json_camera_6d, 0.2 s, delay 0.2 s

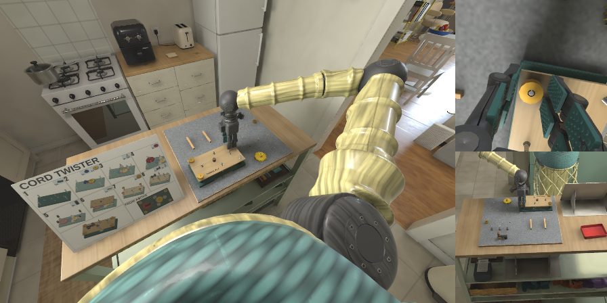R 10 -48 833, 0 65 76, 41 69 -59, 36. Base. Head -36 50. Camera 1592, 0 -65 -76
{"arm": {"position": [0.010, -0.048, 0.833], "rotation": [0.910, -0.319, 0.266, 0.415, 0.692, -0.591], "gripper": 0.036}, "base": [0.000, 0.000, 0.000], "head": [-0.629, 0.868]}

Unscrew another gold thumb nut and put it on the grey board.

{"arm": {"position": [0.010, -0.049, 0.833], "rotation": [0.910, -0.319, 0.266, 0.416, 0.692, -0.591], "gripper": 0.000}, "base": [0.000, 0.000, 0.000], "head": [-0.629, 0.867]}
